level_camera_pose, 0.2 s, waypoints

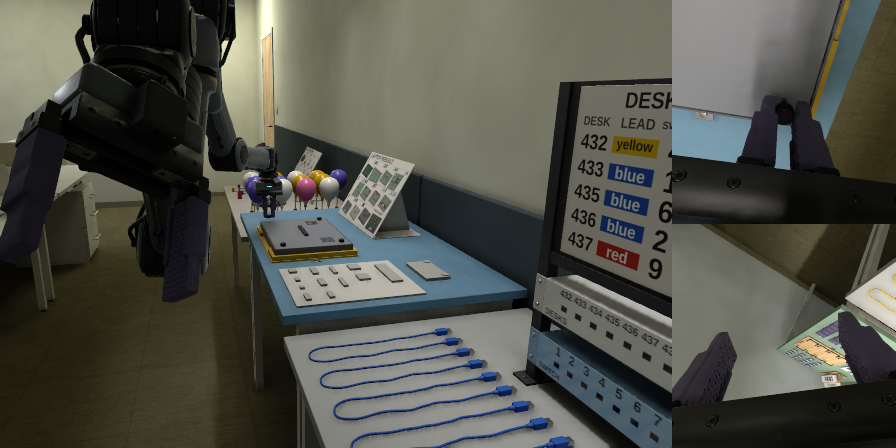R -140 101 293, 8 74 -67, 61 49 62, 94. L -241 416 1759, 0 100 1, -96 0 -27, 17. Base. Camera 490, 0 25 97, 100 -1 0
R465525323508574433561549562094 L440604690500600501404500473017 B500500500

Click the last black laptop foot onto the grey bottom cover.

L440608690500600500404500472007
